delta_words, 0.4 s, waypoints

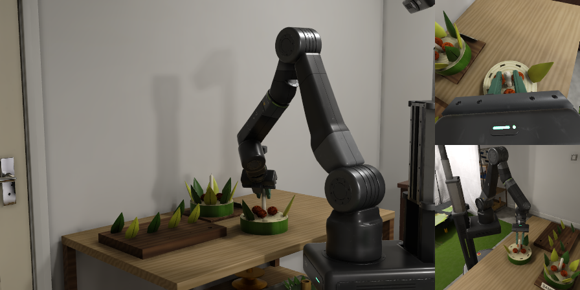R 154 413 1906, 22 70 68, 95 0 -30, 24. Base. Camera 533, 0 13 99, 100 1 0

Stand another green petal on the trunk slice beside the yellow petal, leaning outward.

R left 18 up 33 near 29 tipaway 1 cw 2 tipleft 2
